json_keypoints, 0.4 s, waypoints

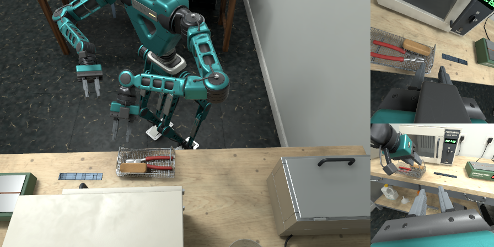R 468 85 114, 52 80 -30, 86 -47 22, 32. L 512 311 105, 63 36 -69, 66 -72 23, 36. Camera 714 815 923, -41 -39 -83, -69 73 0
{"right": {"points": [406.2, -11.0, 149.9, 446.2, 97.2, 107.9, 490.4, 72.9, 119.3]}, "left": {"points": [435.9, 267.9, 187.0, 530.2, 291.2, 111.2, 493.5, 331.0, 98.2]}}

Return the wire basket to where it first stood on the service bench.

{"right": {"points": [406.1, -10.9, 150.0, 446.1, 97.3, 107.9, 490.3, 73.0, 119.3]}, "left": {"points": [459.9, 282.1, 161.1, 554.2, 305.4, 85.3, 517.5, 345.2, 72.3]}}
